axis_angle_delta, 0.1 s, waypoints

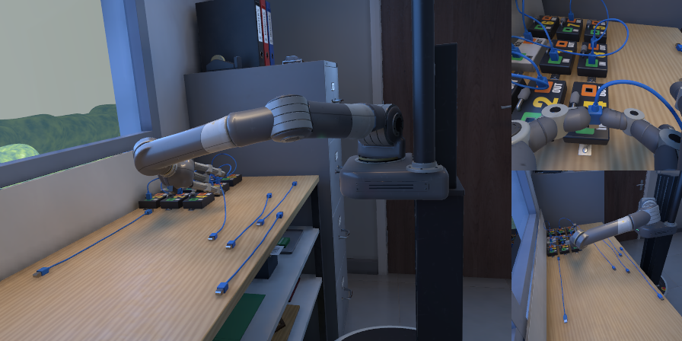R 644 110 83, 2 -87 -49, -100 -4 3, 9, tips 0 -19 157, 30 95 176, 0 13 160, -30 94 176. Base. Camera -11 1330 378, 33 -92 -19, -94 -32 -9

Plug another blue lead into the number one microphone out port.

position: 0.9 -0.8 -0.2; rotation: -1.00 -0.05 -0.07 7.5; gripper: 0.0; thumb: 0.0 2.1 -1.4; middle: 0.0 -3.5 -2.7; ring: 0.0 0.0 0.1
base: 0.0 0.0 0.0
